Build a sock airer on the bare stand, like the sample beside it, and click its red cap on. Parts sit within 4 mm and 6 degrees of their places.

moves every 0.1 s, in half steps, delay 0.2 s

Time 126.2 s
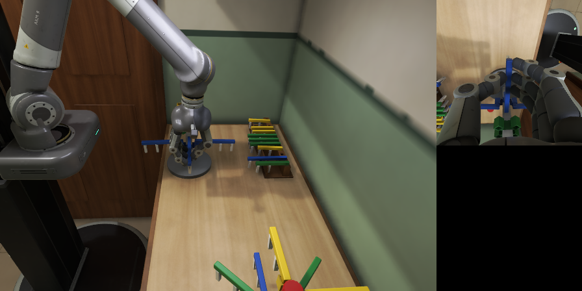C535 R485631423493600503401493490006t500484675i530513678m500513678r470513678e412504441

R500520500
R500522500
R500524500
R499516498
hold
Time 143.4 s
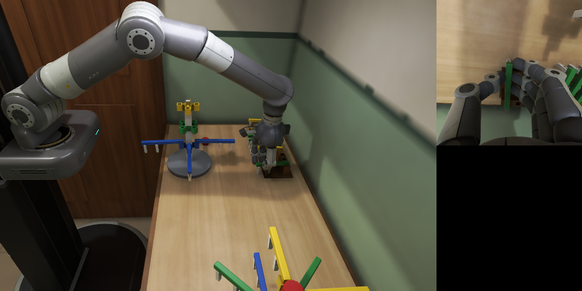C535 R550651442502600506486494599009t500482677i530514678m500514679r470514679e461540419

hold
R499488503500504500500i500493497
R499474504500506500500
R499456503
R500446500
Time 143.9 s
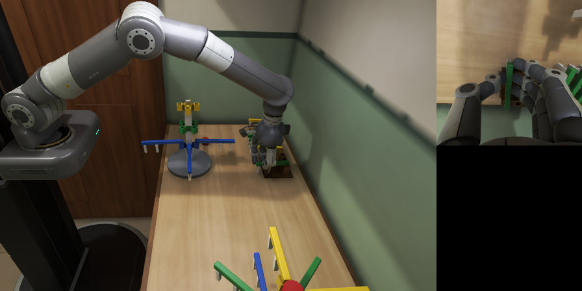C535 R550650442502600506487494599007t500484676i530514678m500514678r470514678e460540419

R500448500
R500456500
R501474502
hold
hold
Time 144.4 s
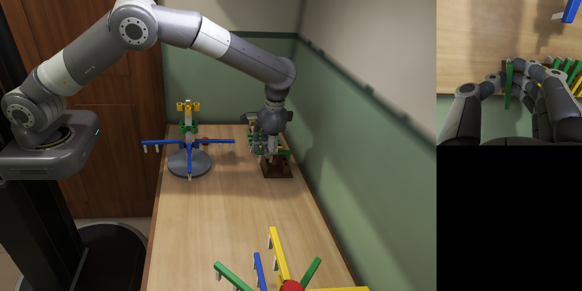C535 R550638442502600506488494599007t500484676i530514678m500514678r470514678e457535419

hold
R488486489500498500500t500516493i500492497m500491496r500491496
R474472479500492500500t500521490i500489496m500488495r500488495
R448460464500480500500t500522489
R423458451501470502500
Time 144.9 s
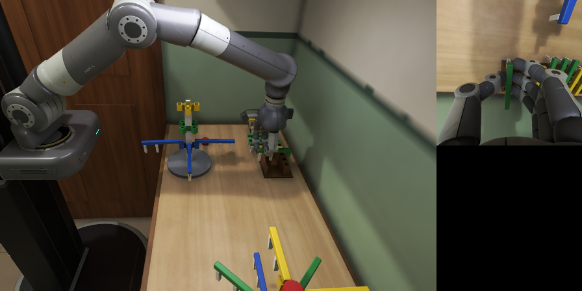C535 R549636442502600506488494599007t500484676i530514678m500514678r470514678e456534419

R407458448503466501500
R400462450503464501500
R396466458501464502500
R392466466501464502500
R389468475501466504500
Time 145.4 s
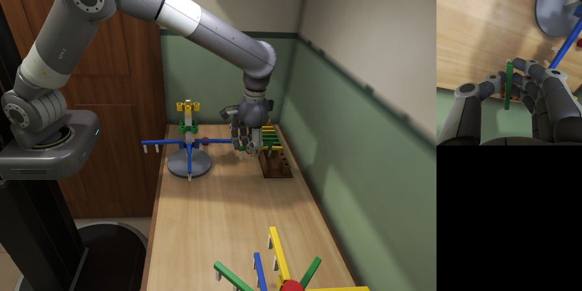C535 R528625430501600508462493592006t500484675i530514678m500514678r470513678e438517410

R386468480501466504500
R388470490501466504500
R386472499501466504500
R385474508501470504500
R386476518501478504500
